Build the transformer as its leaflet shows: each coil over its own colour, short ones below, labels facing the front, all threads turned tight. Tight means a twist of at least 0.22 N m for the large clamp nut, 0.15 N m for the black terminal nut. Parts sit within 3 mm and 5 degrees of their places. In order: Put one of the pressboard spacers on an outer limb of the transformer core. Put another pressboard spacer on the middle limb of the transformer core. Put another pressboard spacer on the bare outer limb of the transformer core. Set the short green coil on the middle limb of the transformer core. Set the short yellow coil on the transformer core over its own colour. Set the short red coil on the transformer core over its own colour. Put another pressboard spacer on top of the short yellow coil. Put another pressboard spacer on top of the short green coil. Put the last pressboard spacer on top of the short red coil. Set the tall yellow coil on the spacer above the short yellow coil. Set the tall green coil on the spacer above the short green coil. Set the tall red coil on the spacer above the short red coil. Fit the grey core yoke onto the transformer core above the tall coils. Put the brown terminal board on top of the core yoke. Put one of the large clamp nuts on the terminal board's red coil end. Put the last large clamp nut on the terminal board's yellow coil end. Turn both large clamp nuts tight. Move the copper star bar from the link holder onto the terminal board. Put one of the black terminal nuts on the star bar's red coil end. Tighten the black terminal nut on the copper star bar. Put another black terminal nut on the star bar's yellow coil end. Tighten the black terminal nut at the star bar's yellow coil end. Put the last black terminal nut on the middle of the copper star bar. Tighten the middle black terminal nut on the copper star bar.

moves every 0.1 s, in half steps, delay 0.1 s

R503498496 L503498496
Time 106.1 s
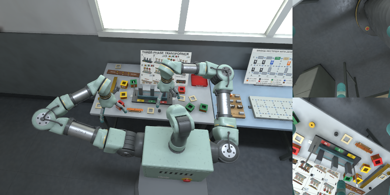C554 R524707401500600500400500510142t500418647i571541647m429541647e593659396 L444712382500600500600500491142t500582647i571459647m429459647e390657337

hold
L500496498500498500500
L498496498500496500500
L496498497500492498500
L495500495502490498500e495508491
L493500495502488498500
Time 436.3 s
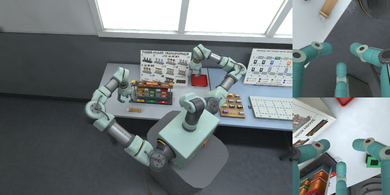C554 R588749484496600503531504405041t500471646i525514647m475514647e648708449 L462731415499600500586500448033t500525647i521488647m479488646e437665349

R575546564509418499500
R573546565509418499500e514520482
R568546565510416497500e508514490
R555546570510416497500e497502503
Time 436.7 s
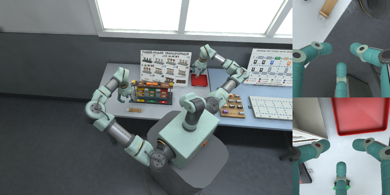C554 R601758497494600505574508434041t500471646i525514647m475514647e652713444 L462731415499600500586501448033t500525647i521488647m479488646e437665349

R540550577510416497500e482490517
R518550583510418496500
R500550589510418496500
R481546587511418494500
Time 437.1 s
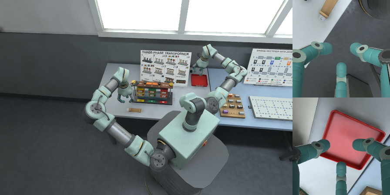C554 R608768512493600507598508482041t500471646i525514647m475514647e650711446 L462731415499600500586501448033t500525647i521488647m479488646e437665349

R468542582510422496500
R466532566510436496500
R473522550508452497500
R485512526505472498500
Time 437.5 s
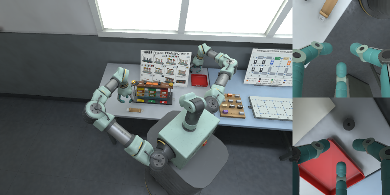C554 R603776527493599508596505528041t500471646i525514647m475514647e637705457 L462731415499600500586500448033t500525647i521488647m479488646e437665349

R492502510
hold
hold
hold
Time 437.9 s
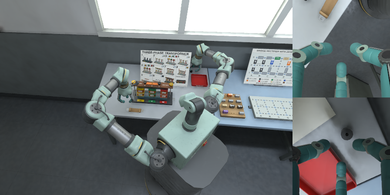C554 R602777530492599509593504536041t500471646i525514647m475514647e633704460 L462731415499600500586501448033t500525647i521488647m479488646e437665349

hold
hold
R500496496
R499494493
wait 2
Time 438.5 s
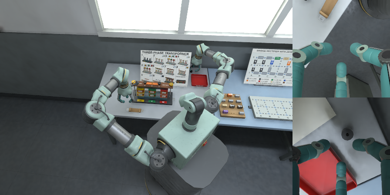C554 R602777529492599509593504536041t500471646i525514647m475514647e633704460 L462731415499600500586500449033t500525647i521488647m479488646e437665349

R499496497
hold
hold
R503508503
R504522510
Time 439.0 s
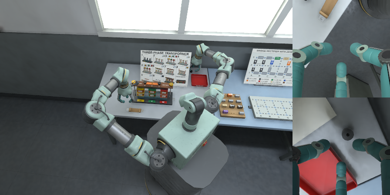C554 R601777530492599509593504536041t500471646i525514647m475514647e633704460 L462731415499600500586500448033t500525647i521488647m479488646e437665349

R502534520
R496538524
R492532520496500500500
R493526512493498501500
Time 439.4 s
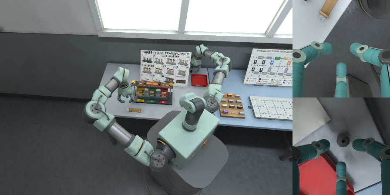C554 R602783533492599509593504536041t500471646i525514647m475514647e628705463 L462731415499600500586501448033t500525647i521488647m479488646e437665349

R496520505490498503500
R498520499490500503500t500503500i496498500m503498500
R499512497493500501500t500511500i489494500m510494500
Rt500511500m510494500
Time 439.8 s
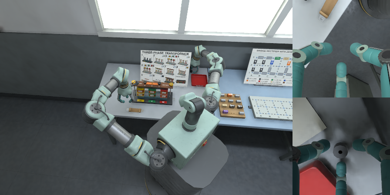C554 R601789535491600503593507536040t500472646i524514647m476514647e619709467 L462731415499600500586501448033t500525647i521488647m479488646e437665349

Rt500511500i491494500m510494500
Rt500503499i495497498m505497498
Rt500506497i490494495m509495495
Rt500510494i485491490m515492491
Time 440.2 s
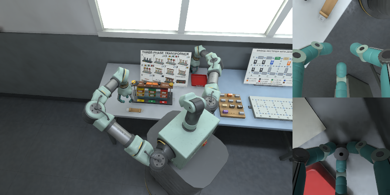C554 R601789535491600501593508536021t500482647i516509648m484509647e618709467 L462731415499600500586501448033t500525647i521488647m479488646e437665349

Rm514492492
Ri486492492
hold
Ri487493493
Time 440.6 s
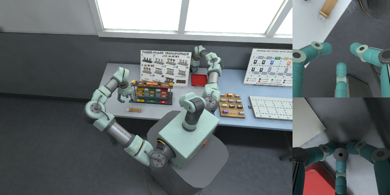C554 R601790535491600501593508536018t500482646i515508646m485508646e618710467 L462731415499600500586500448033t500525647i521488647m479488646e437665349

hold
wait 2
R500484496503500499500
R500472494506502500500
R507462488514504502500
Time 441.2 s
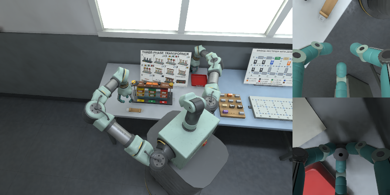C554 R601788535491600502593507536018t500482646i515508646m485508646e618709467 L462731415499600500586500448033t500525647i521488647m479488646e437665349

R515452478522506505500
R524426469518508508500
R531396461508510508500
R532374453495512507500
